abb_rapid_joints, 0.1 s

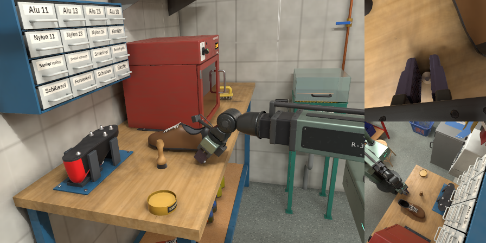R joints 13 34 16 1 -54 -2, 595 -122 24, 58 -12 -81, -20 -98 0, 16. Torso joints 602. Base. Camera 339 727 474, 33 -88 -34, -94 -33 -6
MoveAbsJ [12.9,34.5,16.1,0.9,-54.0,-1.7], vmax, fine, tool0;
g_MoveTo 15.8;
Set_torso [602.1];
Set_base [0.0,0.0,0.0];

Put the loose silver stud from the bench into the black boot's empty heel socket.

MoveAbsJ [12.9,34.3,15.9,0.9,-53.9,-1.7], vmax, fine, tool0;
g_MoveTo 0.0;
Set_torso [625.5];
